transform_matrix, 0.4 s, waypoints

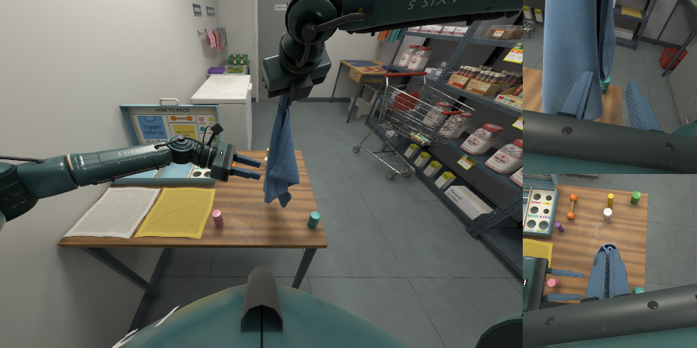R 532 -56 463, 65 3 -76, 25 -95 18, 2. L 497 16 281, 1 -94 -34, -100 -1 -1, 41. Base. Head 0 42. Camera 113 0 609, 74 0 -67, 0 -100 0
right matrix: 0.714 0.253 0.652 0.532 0.311 -0.950 0.029 -0.056 0.627 0.182 -0.757 0.463; gripper: 0.002
left matrix: -0.007 -1.000 0.009 0.497 -0.339 -0.006 -0.941 0.016 0.941 -0.010 -0.339 0.281; gripper: 0.041
base: 0.000 0.000 0.000
head: 0.002 0.732

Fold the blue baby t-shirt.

right matrix: 0.714 0.252 0.653 0.532 0.310 -0.950 0.028 -0.057 0.627 0.182 -0.757 0.464; gripper: 0.001
left matrix: -0.007 -1.000 0.011 0.498 -0.340 -0.008 -0.940 -0.007 0.940 -0.010 -0.340 0.272
base: 0.001 0.000 0.000
head: 0.007 0.733
